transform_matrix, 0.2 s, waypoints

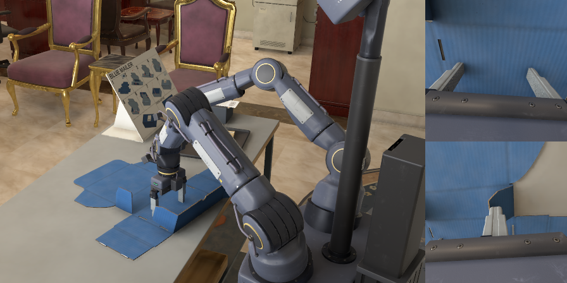R 638 -80 77, 15 10 -98, 1 -100 -10, 0. L 529 40 15, 0 0 -100, -2 -100 0, 110. Base. Camera -439 1104 945, 54 -72 -44, -79 -61 2
right matrix: 0.989 0.014 0.148 0.638 -0.001 -0.995 0.099 -0.080 0.148 -0.098 -0.984 0.077; gripper: 0.000
left matrix: 1.000 -0.017 0.002 0.529 -0.017 -1.000 0.000 0.040 0.002 0.000 -1.000 0.015; gripper: 0.110
base: 0.000 0.000 0.000

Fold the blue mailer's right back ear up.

right matrix: 0.984 0.016 0.180 0.646 0.011 -1.000 0.026 -0.101 0.180 -0.024 -0.983 0.095; gripper: 0.040
left matrix: 1.000 -0.018 0.000 0.529 -0.018 -1.000 0.000 0.040 0.000 0.000 -1.000 0.005
